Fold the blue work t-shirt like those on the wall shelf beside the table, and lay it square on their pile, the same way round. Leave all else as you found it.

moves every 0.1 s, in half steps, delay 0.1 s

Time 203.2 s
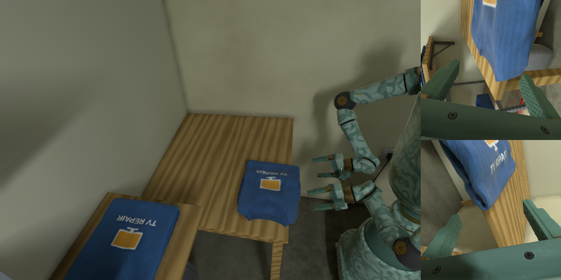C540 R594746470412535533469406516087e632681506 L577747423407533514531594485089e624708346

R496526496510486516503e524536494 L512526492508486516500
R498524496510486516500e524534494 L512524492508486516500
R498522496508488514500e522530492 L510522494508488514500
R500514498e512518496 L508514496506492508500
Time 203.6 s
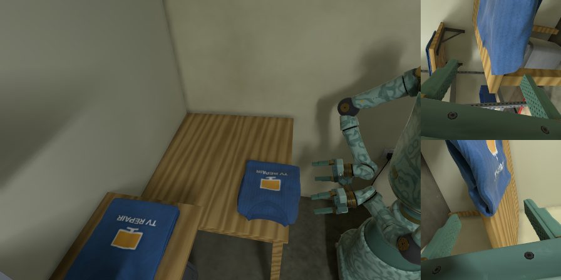C540 R593751470407523527478403507090e635686505 L580752422403523507523597493089e630711351

R500504498502498502500
hold
R500500500
hold
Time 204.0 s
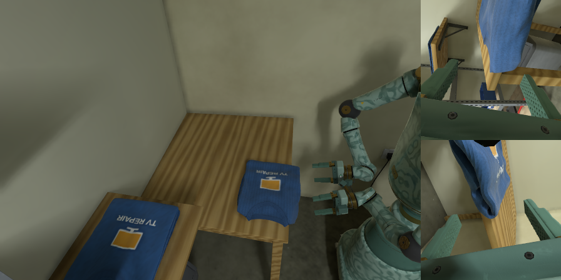C540 R593752469406521525480402506090e637689505 L580753422402521505521598495089e632713353

hold
L498500500
R500500502
hold
L500500500
hold
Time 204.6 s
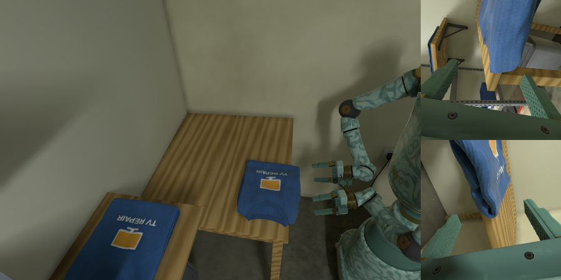C540 R593752470406521525480402506090e637689505 L580753422402521505521598495089e632713353

hold
R494506502 L496510506500500502503
R484514504500500502500e504508494 L492522512500500504506
R478516504500500504500e508512494 L486528514
R476516506e510512496 L484530514500500502503
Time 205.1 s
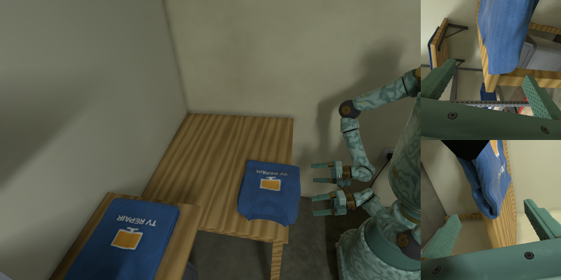C540 R591754470406521526480402506090e637689504 L579755423402519505519598495095e632713355

R476516506502500502500e510512498 L482526514500500502500
R474514506502500502500e510512498 L480522514500500502500
R472510506e508508498 L476516512500500502500
R472506508500498502500e506504500 L474512510
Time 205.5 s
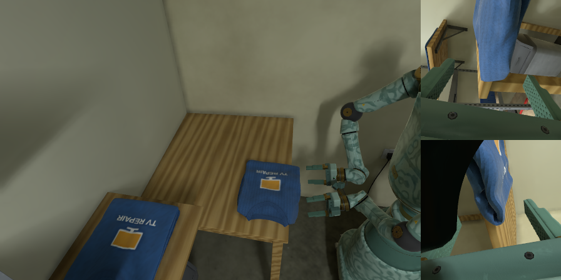C540 R585757471405518526482402505090e639692503 L575761426402517504517598495098e631713362

R470504510e504504502 L472506508
R470504510500500500500e504504502 L470504508502502500503
R470502508e504504502 L466504507
R472502508e504504502 L466502505500500500500
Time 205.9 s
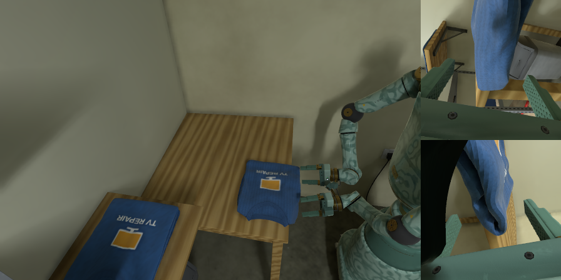C540 R578759473405517526483401505090e641693504 L568763428402517505516599495101e628711368

R472502508e504504502 L466502505
R472500508e504504500 L466500505
R472500508 L464500503
R476498506500500500497 L468500501500500500495
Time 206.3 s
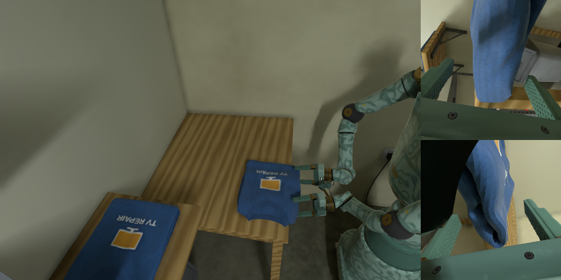C540 R573759475405517526483402505090e641694504 L561764429401517505516599495101e626710371

R486496504 L484494500
R496496502500500500496 L500490498500500500491
R502494500 L506486498
R502492498 L508486500500500500494
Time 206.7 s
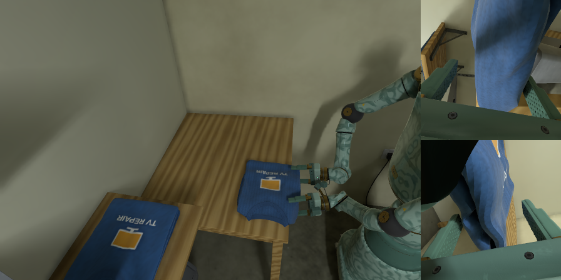C540 R569759476405517526483402505085e640693503 L557763429401517505516599495090e624708371

R502492500 L508486498
R502494500500500500495 L508486498500500500496
R502494500 L508486498
R502492498500500500497 L506486498500500500496
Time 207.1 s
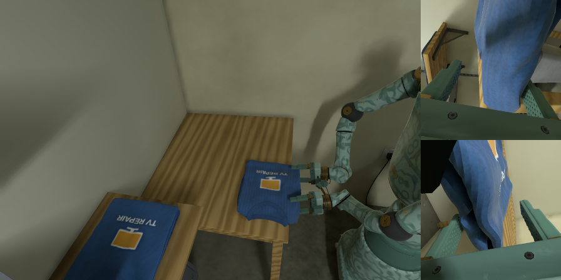C540 R569757476405517526483402505080e640693504 L559760429402517505517598495080e624709368

L500488500
R500494500500500500497 L494492502500500500497
R498494502 L492492502
R498492500500500500496 L492492502500500500496
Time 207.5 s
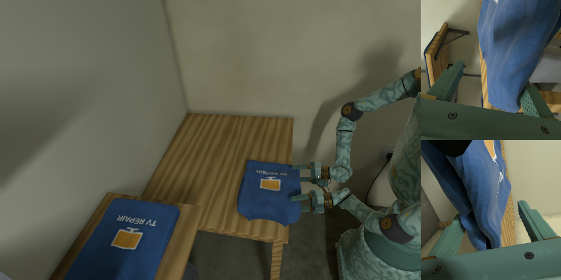C540 R570756475405518526483402505074e640692505 L559758429402517505517598495073e623709367

R500492500 L492492500
R500492500500500500497 L492492500500500500496
R500492500 L496490500
R500490500500500502496 L498488500500500502494
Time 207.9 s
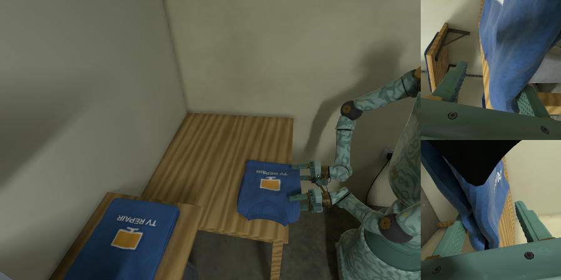C540 R569755476405518526483402505067e640691506 L557756429402517505517598495066e622708366

R500488500 L500486500
R502488498500500500496 L500486500500500500495
R502486498 L502486500500500500500
R502486500500500500496 L502486498500500502495
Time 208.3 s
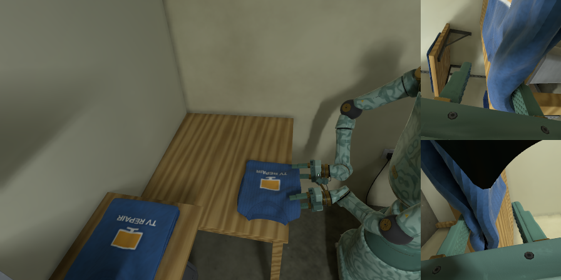C540 R569753475405517526483402505059e640690507 L557754429402517505517598495055e622708365

R500488500 L502488500
R500490500 L502490500500500500500
R496494502 L496492500
R492496504 L490496500
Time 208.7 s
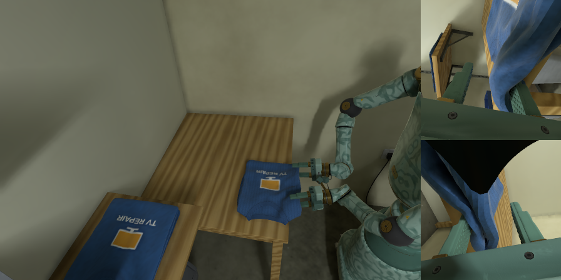C540 R570750475405517526483402505055e640689509 L557751429402517505516599495050e621708363

R488500504 L486500502
R486500502500500500497 L486500504500500500497
R486500502 L486500504
R486500504 L486500502
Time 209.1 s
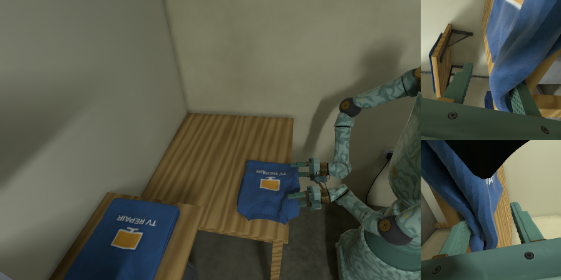C540 R567750476405517526483402505052e639689508 L555751429402517505516599495047e620707364

R486502504e488492494 L486500502
R486502504 L486500502
R488500504 L486500502
R490500502 L488500502
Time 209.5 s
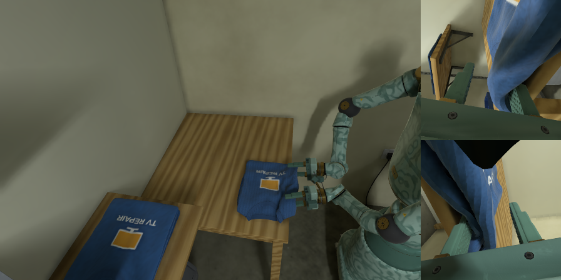C540 R564750477405517526483402505052e637688507 L552751430402517505517599495047e619707366

R494500502 L494500502
hold
hold
hold
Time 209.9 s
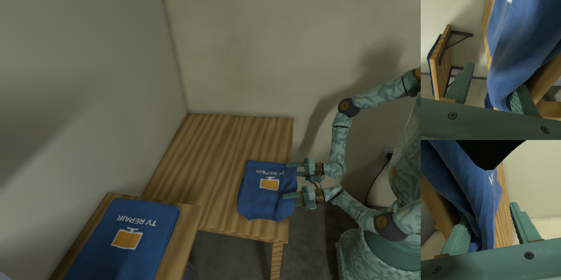C540 R563751477405517526483402505052e637687507 L550752430402517505517598495047e618706367

L500498498
R500500500500500500491 L500498498500500500492
R500502500 L500502498
R500506500500500500491 L500506500502500500492
R502508500 L502508500
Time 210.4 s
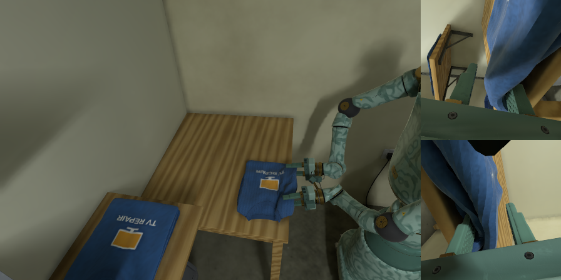C540 R562751477405517526483402505034e637688506 L550752430402517505517598495031e618706367

R502510500500500500490 L502508500500500500492
R502510500 L502508500
R502510498500500500490 L502508500500500500492
R502508498500500500490 L502508500
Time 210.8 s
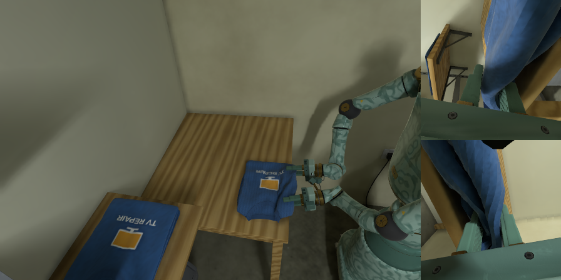C540 R563753477405517526483402505014e637689505 L550754430402517505517599496015e619706368

R502508500 L502508500
hold
hold
hold
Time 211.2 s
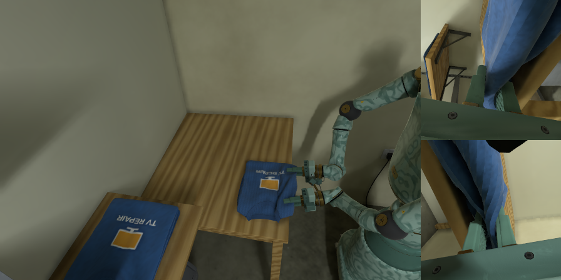C540 R563755477405517526483402505014e638690504 L550755430402517505517599496015e620707369

R500498500500500500493 L500498498500500500492
R500498500500500500493 L500500498500500500492
L500500500500500500495
hold
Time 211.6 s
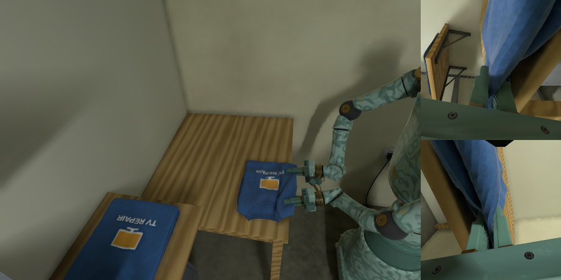C540 R563755477405517526483402505008e637690504 L550755430402517505517598496008e620707368

L500498500
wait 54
R500490500 L500490500
R500480500 L500480500500500502500e490494492
R500474500500500502500 L500474500
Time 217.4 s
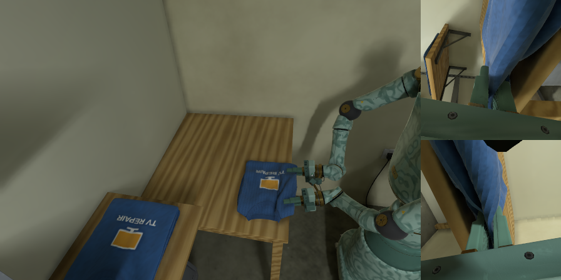C540 R563753477405517526483402505008e637689506 L550754430402517505517599496008e619706367

R500472500 L502472500500500502500
R500470500502500502500 L502470498
R500470500 L500470500500500502500
R500472500500500504500e494484512 L500470500
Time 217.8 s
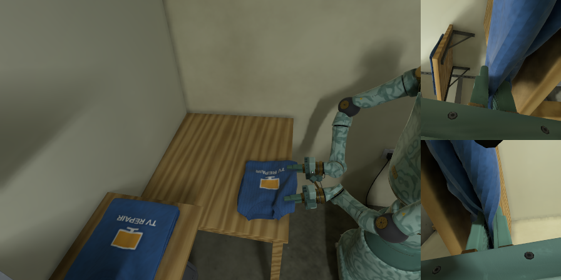C540 R563748477405516526484401504008e637687508 L550749430401516505516599496008e618706365

R500472500 L500472500500500502500
R500472500 L500474500
R500476500502500502500 L500476500502500504500
R500484500
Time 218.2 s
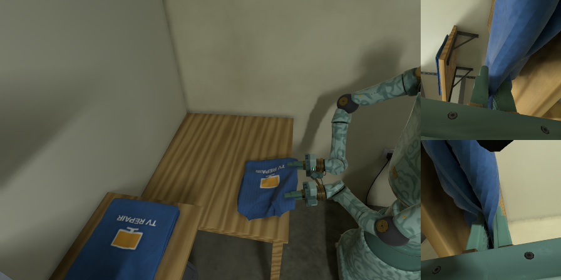C540 R563743477405515526486401504008e636684511 L550743430401515505515599496008e617705363

L502496500
L502498500
hold
hold
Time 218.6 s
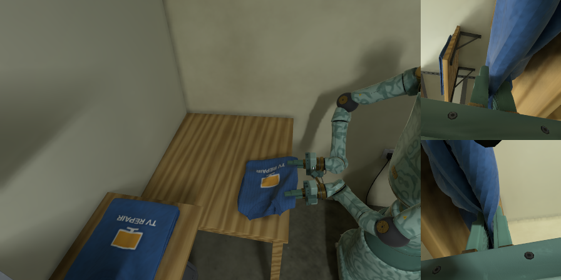C540 R563741477404514526486401503008e636683511 L550741430401513505513599496008e616705362

hold
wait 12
R500486500 L498486500
R498472502500500502500 L498472500500500502500
R496464502500500504500 L496464500500500504500
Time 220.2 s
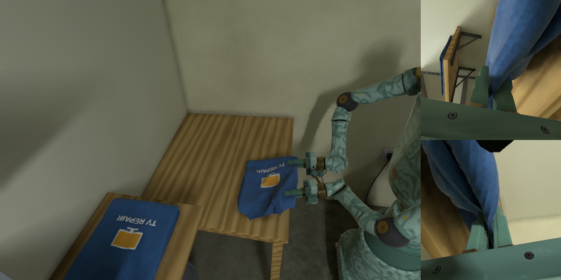C540 R563739477404514526487401503008e636683512 L550740430401513505513599496008e616705362

R496464500502500506500 L494462502
R494460502502500506500 L494460502502500504500e486488496
R492458504 L494458500502500506500
R492456502500500504500e492476512 L492458500
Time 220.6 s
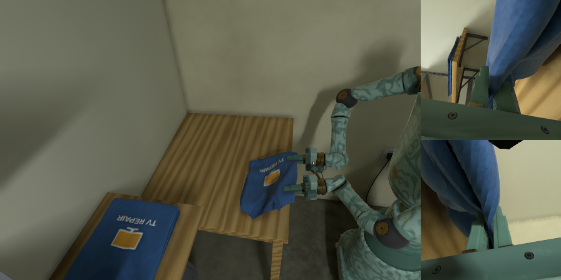C540 R561731478404511526490401503008e636680515 L549732431401511506511599497008e614703360

R492458502502500506500e492478510 L492456502500498504500
R490456504502500506500 L492456504500498506500
R490456504 L490456504502500506500
R490458504500500504500 L490456502
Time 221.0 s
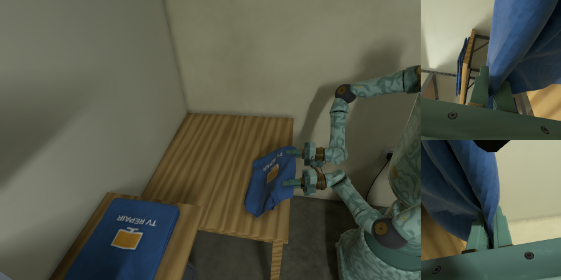C540 R559722479404508526493400502008e635675517 L547723431400507505507600497008e612702359

R488456502 L488456502
R488458502502500504500 L488458502500500504500
R488460504e492474506 L488460504
R486460504500500504500 L488462504
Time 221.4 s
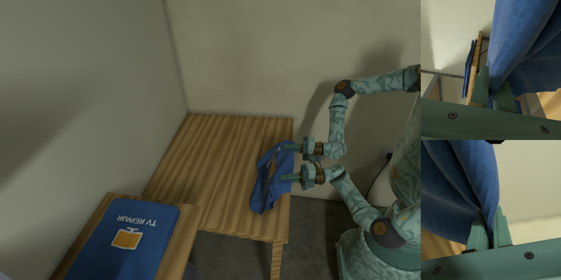C540 R557714479404506526495400501008e634671520 L544714432400505505505600498008e610700358

R486462504 L488462504502500502500
R488468504500500502500 L488466504
R490470504 L488470504500500504500
R494480502502500502500 L494480502
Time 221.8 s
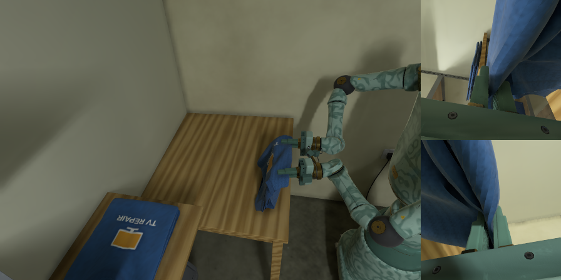C540 R554706480403504526496400501008e633666521 L541707432400504505504600499008e607697359

Le492494500
hold
hold
L500498500
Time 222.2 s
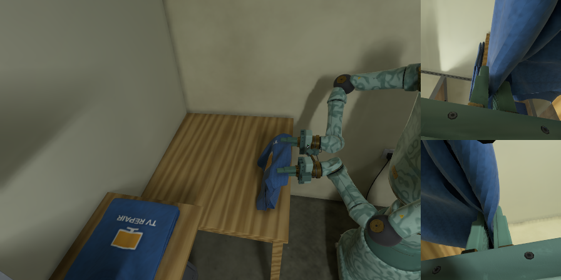C540 R553705480403504526496400501008e633665522 L540705433400503505503600498008e606696359

hold
hold
R502498498 L502496500
hold
hold
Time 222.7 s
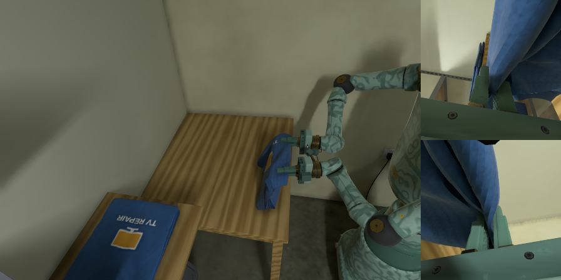C540 R553705480403504526497400501008e633665522 L540705433400503505503600498008e606696359

hold
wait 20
R500490500e512510506 L502492500e512504500
R502478500e532520511 L502478500502500500500e528504502
R504466500e542520509 L502466500e536496505
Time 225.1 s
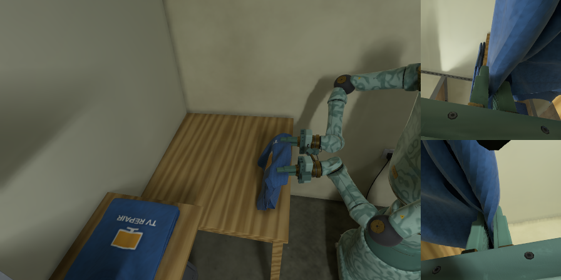C540 R553703480403504526496400501008e634666522 L540704433400504505503600498008e607696359

R504454500e544512505 L502454498e536486507
R502446500e542504503 L502446498e534480509
R500448500500500502500e536496499 L502448500e530474508
R500454500e528488494 L502454500e524470508
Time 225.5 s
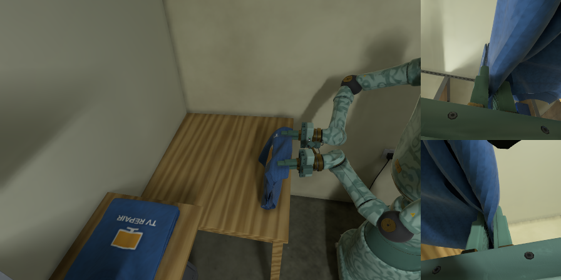C540 R554693480404504526496400501008e643668524 L540694432400504505504600499008e614694360

R502456500e524484494 L502456500e522468508
R502456498e522482494 L502458500e520468506
R502460498e520482492 L502460500e518468506
R502460498e520482492 L500460500e518468506
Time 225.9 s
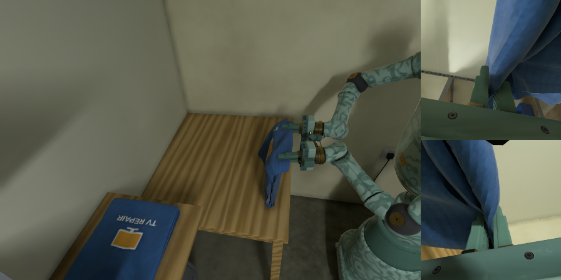C540 R553684480403503526497400501008e648665523 L541685433400504505504600499008e619687362

R500458500e520482492 L500458500e518466508
R500458500e520482490 L502458498e518466508
R502460500e520482490 L502460500e518466508
R502460500e520482488 L502460500e518466508
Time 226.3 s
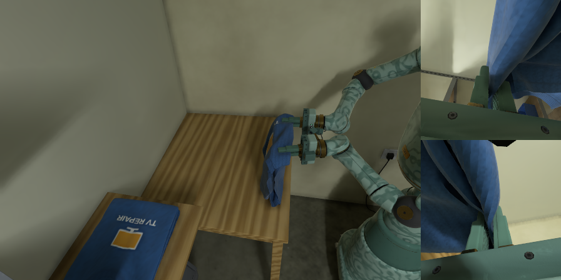C540 R553676480403503526497400501008e652661521 L540676433400503505503600499008e622680363

R502458500e522484486 L500458500e520466510
R502458500e524486484 L500456500e524468512
R502462500e526490480 L502462500e526470512
R500470498500500500500e526492476 L502470498e526468512
